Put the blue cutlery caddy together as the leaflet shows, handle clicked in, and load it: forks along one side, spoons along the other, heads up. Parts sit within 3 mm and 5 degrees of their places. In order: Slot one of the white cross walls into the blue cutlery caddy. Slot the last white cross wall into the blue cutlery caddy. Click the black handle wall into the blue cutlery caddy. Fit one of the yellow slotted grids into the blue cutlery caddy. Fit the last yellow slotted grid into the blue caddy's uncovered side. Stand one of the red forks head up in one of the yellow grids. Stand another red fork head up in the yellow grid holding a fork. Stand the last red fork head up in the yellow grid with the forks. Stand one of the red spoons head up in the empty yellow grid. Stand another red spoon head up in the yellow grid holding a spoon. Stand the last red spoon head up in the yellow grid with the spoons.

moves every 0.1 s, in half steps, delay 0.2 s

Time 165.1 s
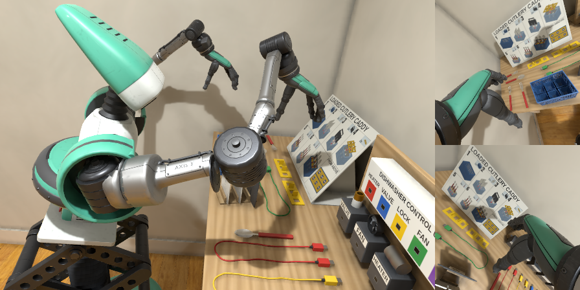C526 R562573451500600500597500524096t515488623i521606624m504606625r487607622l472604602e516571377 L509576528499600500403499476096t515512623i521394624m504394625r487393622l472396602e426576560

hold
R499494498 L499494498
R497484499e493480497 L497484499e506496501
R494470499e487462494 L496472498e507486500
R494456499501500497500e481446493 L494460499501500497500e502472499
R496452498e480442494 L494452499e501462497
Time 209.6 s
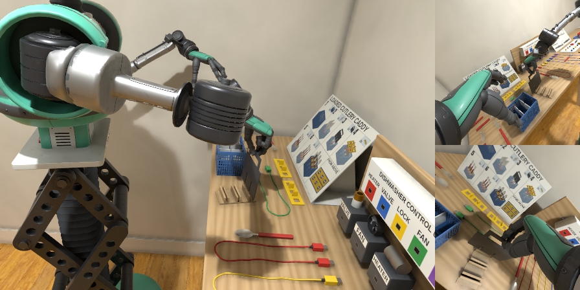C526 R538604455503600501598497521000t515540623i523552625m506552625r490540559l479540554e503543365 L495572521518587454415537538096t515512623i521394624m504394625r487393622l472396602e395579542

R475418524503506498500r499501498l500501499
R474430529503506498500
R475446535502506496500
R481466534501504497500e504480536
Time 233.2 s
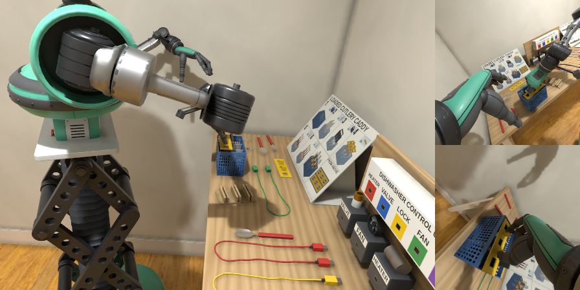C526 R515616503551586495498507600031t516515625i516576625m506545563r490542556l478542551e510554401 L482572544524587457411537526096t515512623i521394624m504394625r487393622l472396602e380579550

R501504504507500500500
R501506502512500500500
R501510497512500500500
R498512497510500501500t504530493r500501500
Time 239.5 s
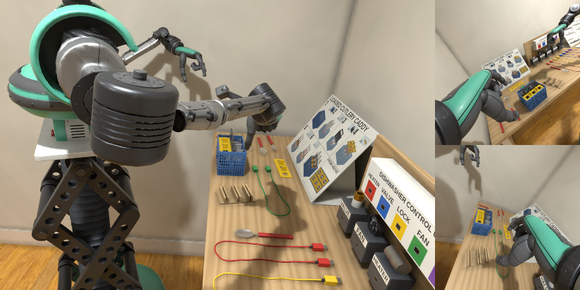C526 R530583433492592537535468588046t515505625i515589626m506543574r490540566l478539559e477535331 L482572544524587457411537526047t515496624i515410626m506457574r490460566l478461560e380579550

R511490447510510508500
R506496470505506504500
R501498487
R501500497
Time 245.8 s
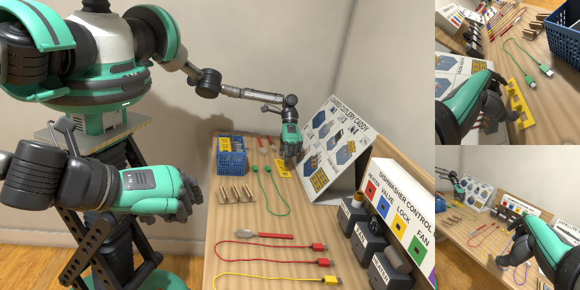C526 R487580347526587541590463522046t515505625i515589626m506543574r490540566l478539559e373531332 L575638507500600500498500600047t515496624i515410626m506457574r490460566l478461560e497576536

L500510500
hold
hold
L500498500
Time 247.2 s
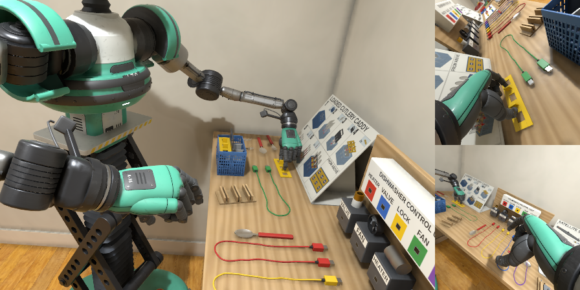C526 R487580346526587541590463522046t515505625i515589626m506543574r490540566l478539559e373531332 L575642507500600500498500600035t515487624i515419625m506457574r490460566l478461560e498577534

Lt500501500i500501500
Lt501490499i501510499m500500499r500500498l501500499
Lt502478497i502520497m500500497r500500497l501500497
Lt502471494i503527494
L500496500m500500497r500500497l501500497
L500492500t502470493i503529493m500500497r500500497l501500497
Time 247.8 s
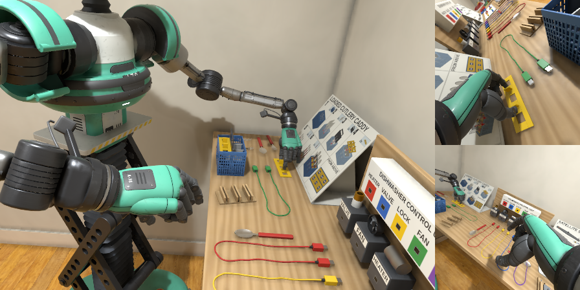C526 R487580346526587541590463522046t515505625i515589626m506543574r490540566l478539559e373531332 L575642507500600500498500600031t515485624i515422625m506457573r490460565l479461559e498577534

L500482500m500500497r500500497
L498468501m500500497r500500497l500500498
L491456501m500500497r500500497l500500498
L477448501
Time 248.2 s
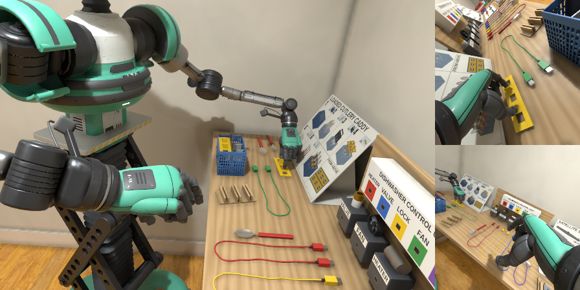C526 R487580346526587541590463522046t515505625i515589626m506543574r490540566l478539559e373531332 L575641507500600500498500600030t515484624i516423625m506457569r490460561l479461555e498577535

L458446501m500500497r500499498l500499498
L438448504498498501500
L428452504
L425452501m500499498r499499499l500499499
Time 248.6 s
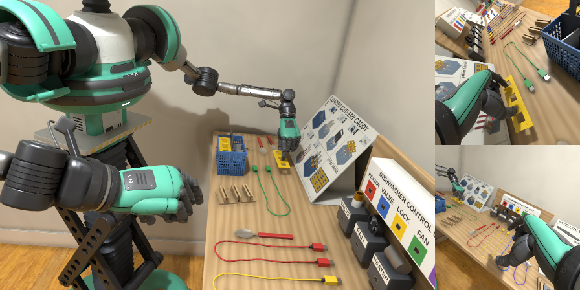C526 R487580346526587541590463522046t515505625i515589626m506543574r490540566l478539559e373531332 L571631507500600501498499600030t515484624i516423625m506456566r491460558l479460553e492575542

L425452501
L426452500
L425456499r500499499l500499499
L420462497
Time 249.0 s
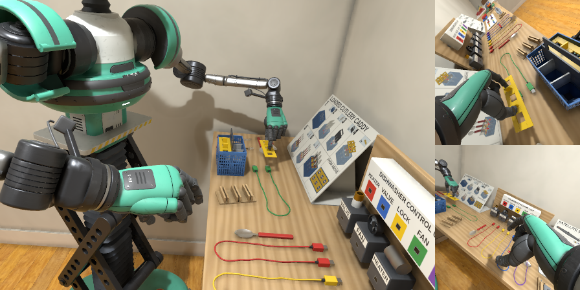C526 R487580347526587541590463522046t515505625i515589626m506543574r490540566l478539559e373531332 L556621507501600500497500600030t515484624i516423625m506456563r490459557l478459552e479572554

L420472497e430504517
L426482496501498502500
L440494496
L461502495
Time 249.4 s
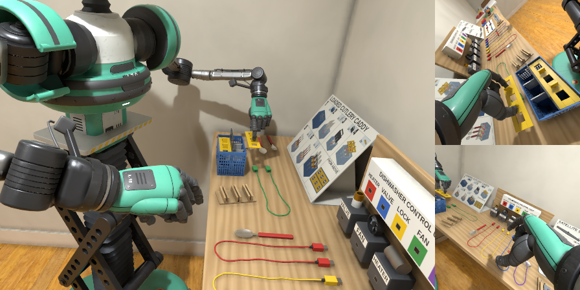C526 R487580346526587541590463522046t515505625i515589626m506543574r490540566l478539559e373531332 L540613506501600500497500600031t515484624i516423625m506455563r490458556l478458551e465571559

L481504496
L494502499
hold
hold
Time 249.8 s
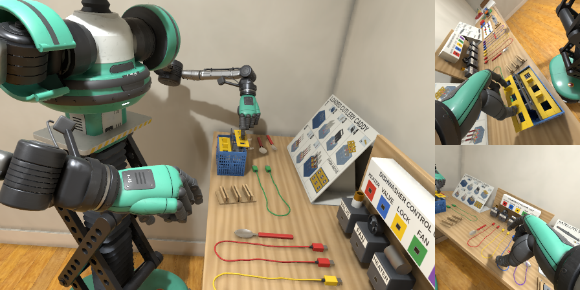C526 R487580346526587541590463522046t515505625i515589626m506543574r490540566l478539559e373531332 L531612505500600500497500600031t515484624i516423625m506455563r490458556l478458551e457573559

hold
L493502497504500499500
L488506496509500499500
L485508495512500500500
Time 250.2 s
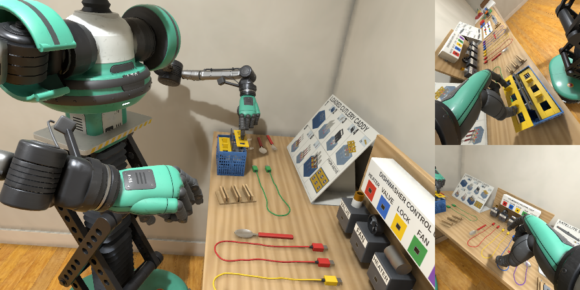C526 R487580347526587541590463522046t515505625i515589626m506543574r490540566l478539559e373531332 L531613505500600500497500600031t515484624i516423625m506455563r490458556l478458551e457573559

L488510496512500500500
L491510497t503470492i502529492r500499500
L494512499
L497512499
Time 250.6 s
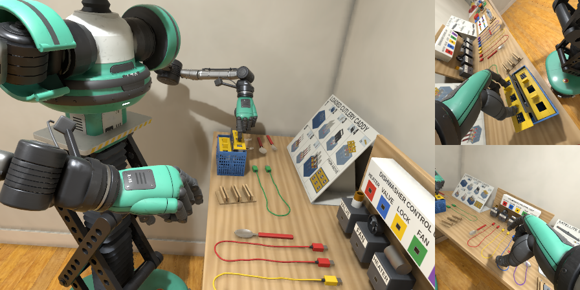C526 R487580346526587541590463522046t515505625i515589626m506543574r490540566l478539559e373531332 L528614505500600508497492600030t515484624i516423625m506455563r490458556l478458551e456572560

L499512498
L498508494
L499504491
L500504493496500501500
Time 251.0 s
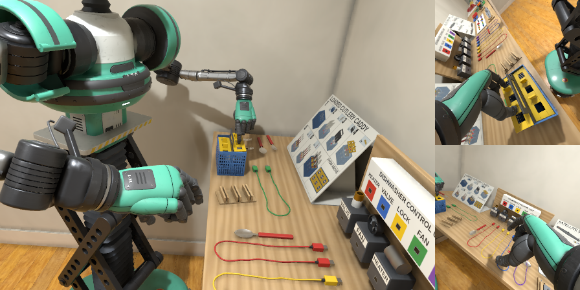C526 R487580347526587541590463522046t515505625i515589626m506543574r490540566l478539559e373531332 L528617504500600508497492600030t516484624i514423625m506455563r490457556l478458551e455572560

L501508497490500499500
L501512502488500500500
L501514504490500499500
L499514503
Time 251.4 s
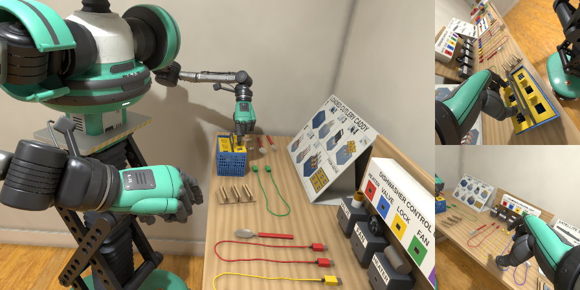C526 R487580346526587541590463522046t515505625i515589626m506543574r490540566l478539559e373531332 L528618503501600503497497600031t516485624i514423625m506455563r490457556l478458551e454574559

L501514502498498501500t501470493
L503510501
L501502502500500500500
hold
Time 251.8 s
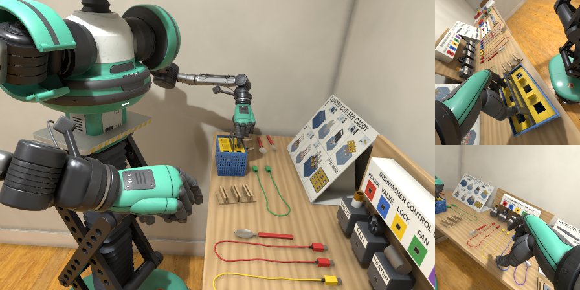C526 R487580346526587541590463522046t515505625i515589626m506543574r490540566l478539559e373531332 L528621503500600499496501600031t516485624i514423625m506455563r490457556l478458551e453575558

hold
L500500500t501477496i504522496
Lt500492499i501508499
Lt500501500i500499500
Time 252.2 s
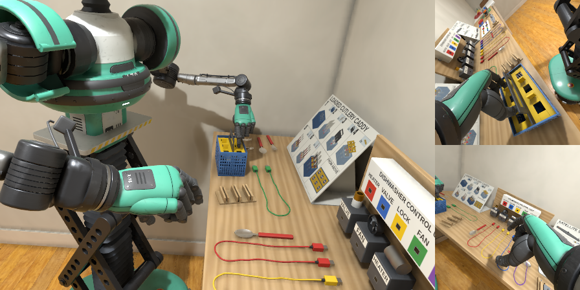C526 R487580346526587541590463522046t515505625i515589626m506543574r490540566l478539559e373531332 L528621504501600500496501600031t515485624i514423625m506455563r490457556l478458551e453575558

Lt500501500i499499500
Lt500501500i500498500
Lt500502500i500498500
Lt500506500i500495500m500500502r500501501l500501501
Lt500510500i501490500m500501506r500502504
Lt500507500i501492500l501502505
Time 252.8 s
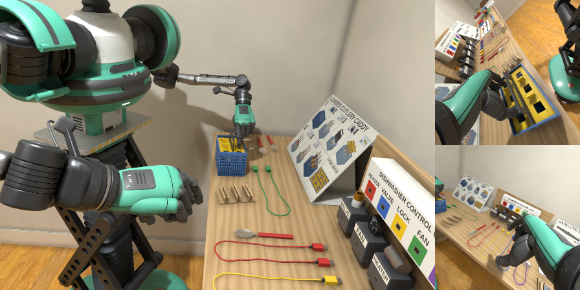C526 R487580346526587541590463522046t515505625i515589626m506543574r490540566l478539559e373531332 L528621504501600500496501600035t515487624i514420625m506455563r490457556l478458551e453575558

Li501496500m500500506r500501507l500501503
Lm500500506l501501506
L500494500r500500504
L500488500r500500502l501501504
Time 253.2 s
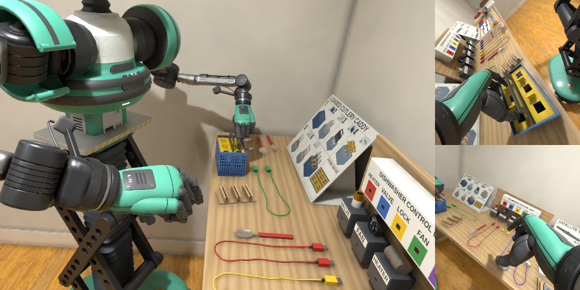C526 R487580346526587541590463522046t515505625i515589626m506543574r490540566l478539559e373531332 L528621504501600499496501600047t515496624i514411625m506456569r490459561l478460554e453575558

L500478500m500500501r500500502
L500468500
L500458500
L500454500
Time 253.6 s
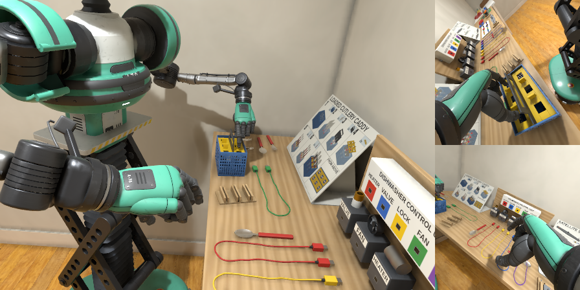C526 R487580346526587541590463522046t515505625i515589626m506543574r490540566l478539559e373531332 L528618504501600499496501600047t515496624i515411625m506456574r490459565l479461559e453575558

L500460500
L500472500
L500486500
hold
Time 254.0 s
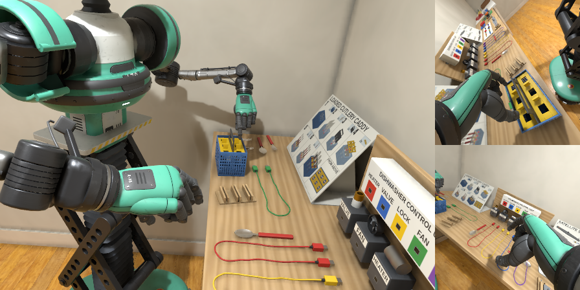C526 R487580346526587541590463522046t515505625i515589626m506543574r490540566l478539559e373531332 L528610504501600500496500600047t515496624i515411625m506457574r490459566l479461559e454574559

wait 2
Lt499501500i500497500
Lt499506500i500492500
Lt500512499i501487499
L500498500t500514499i501487499
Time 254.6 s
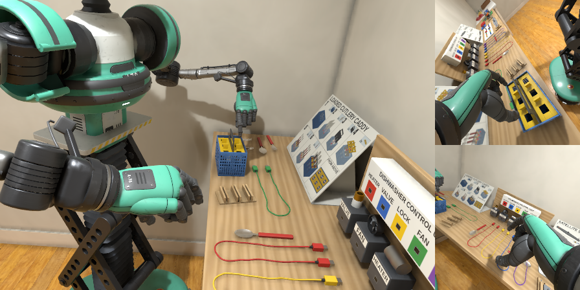C526 R487580346526587541590463522046t515505625i515589626m506543574r490540566l478539559e373531332 L528608504501600499496501600049t515497624i515409625m506457574r490459566l479461559e454573559

Lt500511499
Lt500505499i500496499
hold
hold
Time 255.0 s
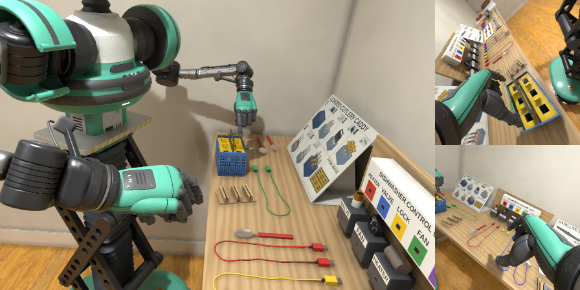C526 R487580346526587541590463522046t515505625i515589626m506543574r490540566l478539559e373531332 L528608504501600499496501600071t515511623i515395624m506457574r490459566l479461559e454573559

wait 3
L504488507t500493502i500509502
L511474517499500503500t500487502i500514502
L523466540t500485500i500516497
L530468561499500506500t500489497i500512492
L531492580500498507500t500492492i500511485e519480511
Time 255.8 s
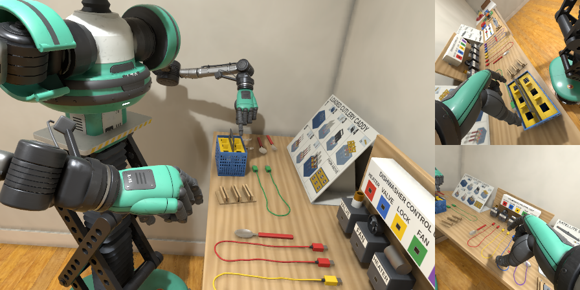C526 R487580346526587541590463522046t515505625i515589626m506543574r490540566l478539559e373531332 L529606505500600499496501600062t515506625i515403625m506457574r490459566l479461559e455573559

L528520587501498509500t501490486i501511486
L526548588500500507500t501490486i501511491
L525564582500500507500t501489489i501509496
L525576575502500506500t501489495i500503499
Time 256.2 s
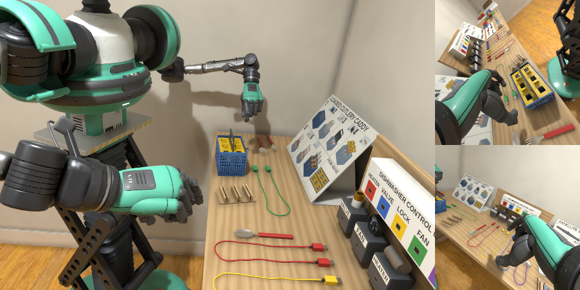C526 R487580346526587541590463522046t515505625i515589626m506543574r490540566l478539559e373531332 L534604520496600499495501600037t515491617i516421611m506457574r490459566l479461559e459570561

L526578566502500506500t500496499i500501499
L527580556t500498499i501506499m500500499r500500499l500500499
L527580549502498503500t499502499i500502500m500500501r500501500l500500501
L528574539t500498499
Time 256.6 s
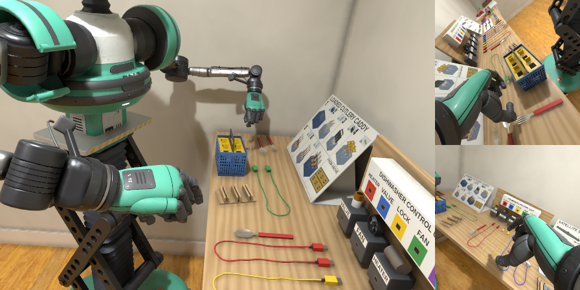C526 R487580347526587541590463522046t515505625i515589626m506543574r490540566l478539559e373531332 L539618536490600498495501600021t517478607i517428607m506457574r490459566l479461559e464569561

L527562530501500502500t500499500i500500501m500500501l500500501
L522544519t501493499i501506498m500500498r500499498l500500498
L515528509t501499500i500499500m500500499r500499500l500500499
L507514503t501499500i500498500
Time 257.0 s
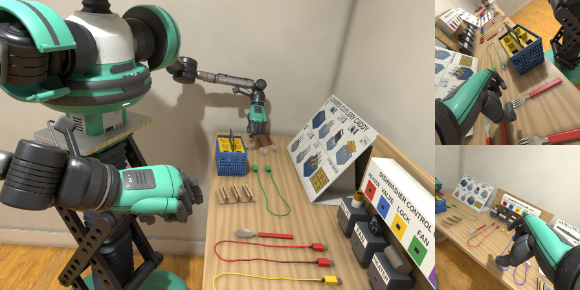C526 R487580347526587541590463522046t515505625i515589626m506543574r490540566l478539559e373531332 L545633544488599499495501600020t516478606i517430607m506457575r490460566l479461560e473570558

Lt500501501m500500501l500500501
hold
hold
L502508499501500502500
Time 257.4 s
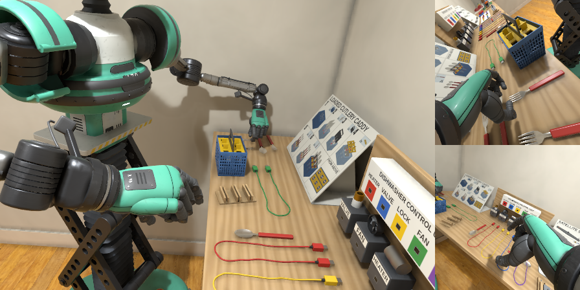C526 R487580346526587541590463522046t515505625i515589626m506543574r490540566l478539559e373531332 L547637546488599499495500600017t517476606i517430607m506457574r490459566l479461559e476571556

L504520499
L504530499
L503536498
L502534499
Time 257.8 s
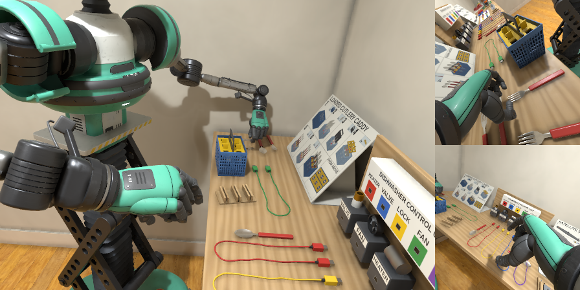C526 R487580346526587541590463522046t515505625i515589626m506543574r490540566l478539559e373531332 L547639546488599499495500600018t517476607i517430607m506457574r490459566l478461560e477571555

L502530499
L500524500
L500516500
L500508500
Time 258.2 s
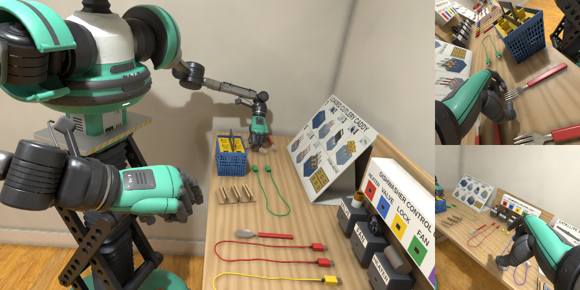C526 R487580347526587541590463522046t515505625i515589626m506543574r490540566l478539559e373531332 L547646546487599499495500600018t517476607i517430607m506457574r490459566l478461560e480574552

L500502500
hold
hold
hold
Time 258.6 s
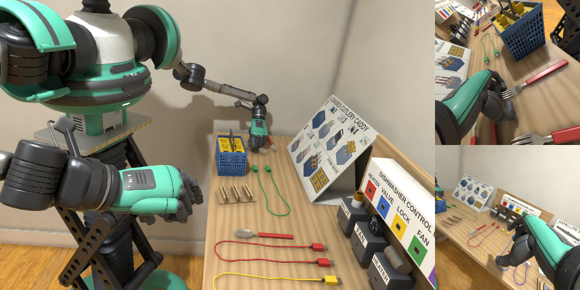C526 R487580346526587541590463522046t515505625i515589626m506543574r490540566l478539559e373531332 L547648546488599499495500600018t517476607i517430607m506457574r490459566l478461560e481574551

L500502500
L500504500
hold
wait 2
L500502500
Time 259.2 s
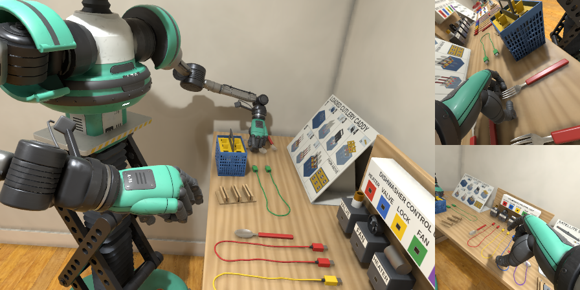C526 R487580346526587541590463522046t515505625i515589626m506543574r490540566l478539559e373531332 L547649546488599500495500600018t517476607i517430607m506457574r490459566l478461560e481575551

L500504500
L500504500
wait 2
Lt500495500i500504501
hold
Li500505500
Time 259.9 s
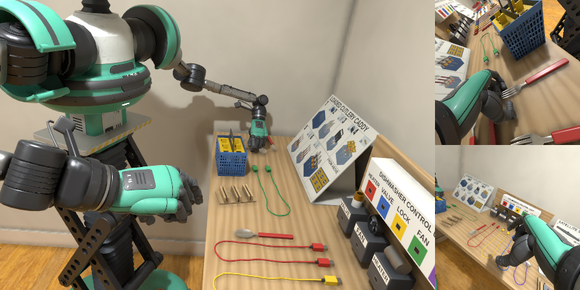C526 R487580346526587541590463522046t515505625i515589626m506543574r490540566l478539559e373531332 L547649546488599500495500600017t517476606i517430607m506457574r490459566l478461560e481575551

Li501505500
Li501505500
Lt500498500i500505500
Lt500497500i500505500
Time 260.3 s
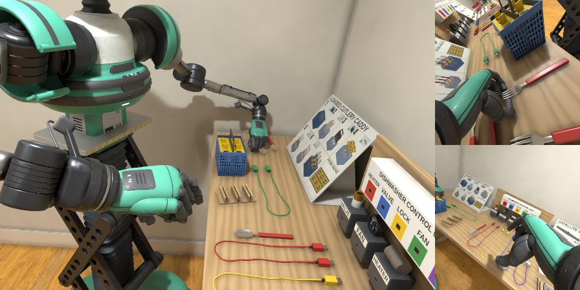C526 R487580346526587541590463522046t515505625i515589626m506543574r490540566l478539559e373531332 L548649546488599500495500600010t517471606i518435608m506457574r490459566l478461560e481575551

Lt500501500i500501500
Lt501497498i501504497m500500499r500500499l500500499
Lt501492496i502508495m500500497r500500497l501500497
Lt501489495i502510494
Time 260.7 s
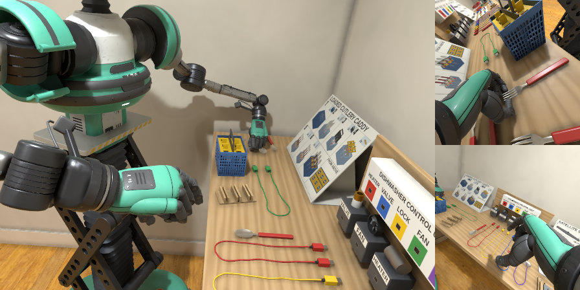C526 R487580346526587541590463522046t515505625i515589626m506543574r490540566l478539559e373531332 L548649545488599500495500600008t517471606i518439608m506457574r490459566l478461560e481575551

Li502510495m500500497r500500497l501499497
L500498500t501489496i502511496m500500497r500500497l501499497
L500492500m500500497
L500480500t501490495i501511495m500500497r500500497l500500498
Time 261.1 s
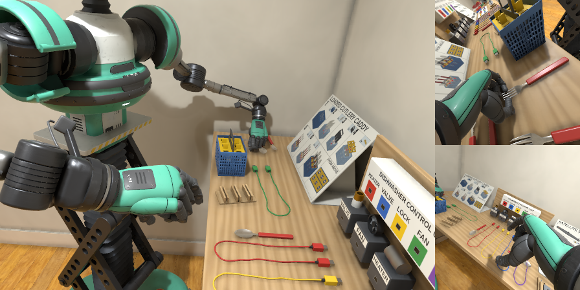C526 R487580347526587541590463522046t515505625i515589626m506543574r490540566l478539559e373531332 L547649546488599500495500600005t518468606i519440607m506457570r490459563l479460556e481575551

L500468500t501489494m500500497l500500498e492482517
L498456501m500500497r499500497l500500498
L498444501
L498446501m500499497r500499498l500499498
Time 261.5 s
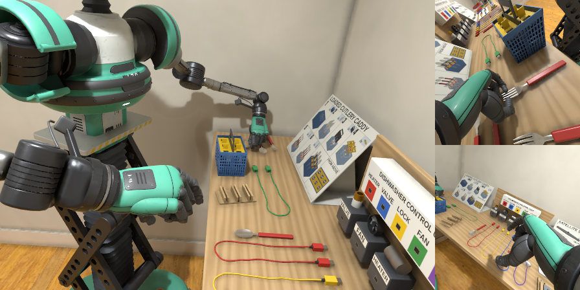C526 R487580347526587541590463522046t515505625i515589626m506543574r490540566l478539559e373531332 L548645546488599500495500600005t518468607i518440608m506457567r491459559l479460553e480573552

L500456500
L500472500
Lm500499499r499499499l500499499
hold
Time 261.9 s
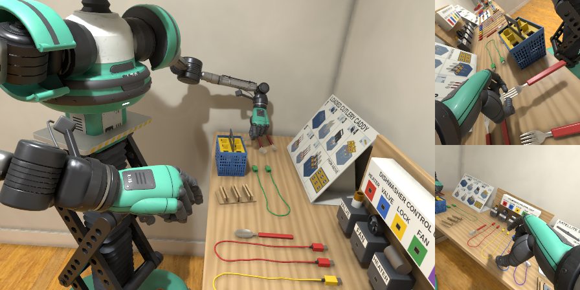C526 R487580346526587541590463522046t515505625i515589626m506543574r490540566l478539559e373531332 L547635546488599500495500600006t518468607i518440608m506456563r490459557l479459551e477569556

L500500500
hold
L501492497500506500500
L500480493501514497500
L502460482502526492500
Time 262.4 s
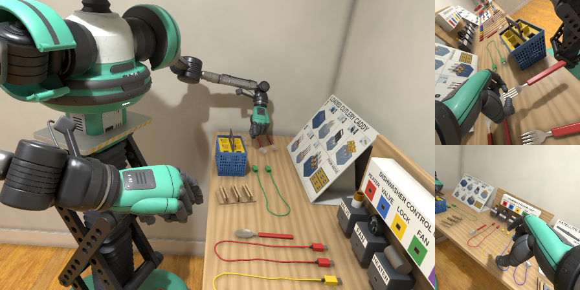C526 R487580347526587541590463522046t515505625i515589626m506543574r490540566l478539559e373531332 L547634546488599499495500600006t518468607i518440608m506455563r490458556l478458551e477569557

L502438470503540486500
L504416462503548479500
L504404455500550471500
L506402451499544465500
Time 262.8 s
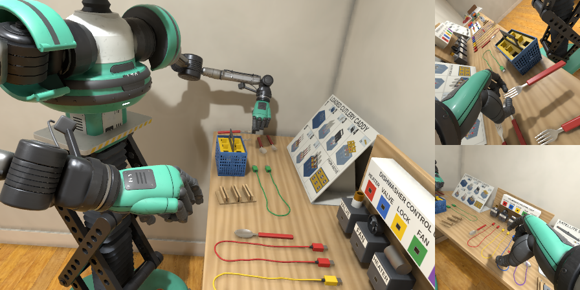C526 R487580347526587541590463522046t515505625i515589626m506543574r490540566l478539559e373531332 L548625541495600503517498599006t518468607i518440608m506455563r490458556l478458551e477566558

L508404447497538462500
L508408447494532461500
L511412447491528461500
L513418446490524459500
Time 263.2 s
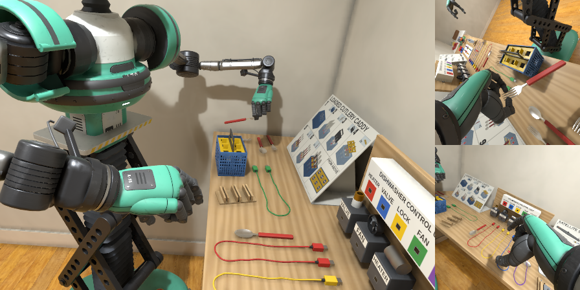C526 R487580346526587541590463522046t515505625i515589626m506543574r490540566l478539559e373531332 L551605531521598500544490589006t518468607i518440608m506455563r490458556l478458551e474564561

L514420441490520456500e492514495
L513422436487516454500e488520493
L516424432483514449500e488528489
L518430429481510448500
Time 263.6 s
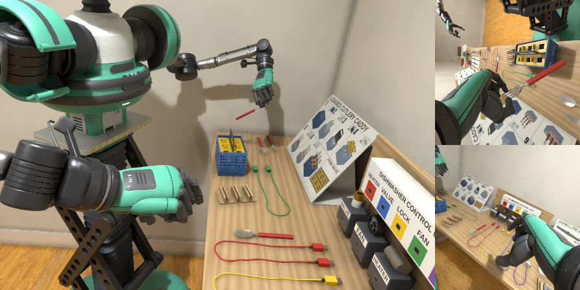C526 R487580347526587541590463522046t515505625i515589626m506543574r490540566l478539559e373531332 L554588518548587489554481582006t518468607i518440608m506455563r490458556l478458551e472566560

L517438424478506448500
L518450421476502449500
L519464419473498448500
L517476427474494457500
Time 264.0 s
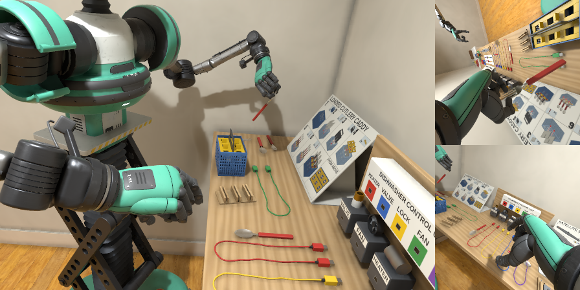C526 R487580347526587541590463522046t515505625i515589626m506543574r490540566l478539559e373531332 L559573503575561474551473582006t518468607i518440608m506455563r490458556l478458551e470573557

L511488443479494468500
L506496465488496482500
L503500486495498492500t500489493i502510495r500499499
hold
